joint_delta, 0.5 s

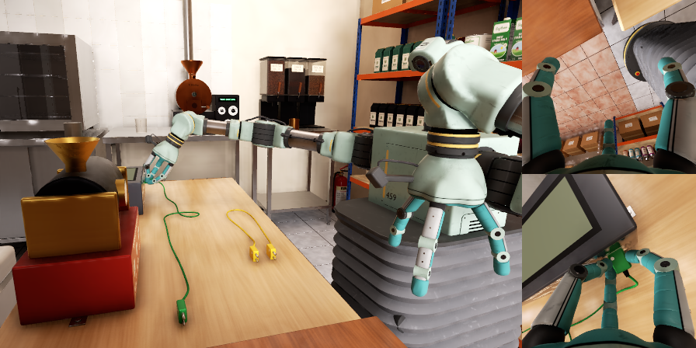R joints 97 58 -90 42 -106 74 -59, 653 -629 911, 57 -5 -82, -78 -37 -51, 13, tips 0 -2 146, 28 19 146, -4 6 147. L joints 106 64 -70 127 -121 146 -80, 332 306 986, 0 0 -100, 0 -100 0, 142, tips 0 82 147, 71 -41 147, -71 -41 147. Torso joints 222. Base. Camera 724 638 1209, -35 -91 -22, -93 36 1

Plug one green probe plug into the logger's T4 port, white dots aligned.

R499500500499501501498514t500496500i515509500m499498498 B500500500
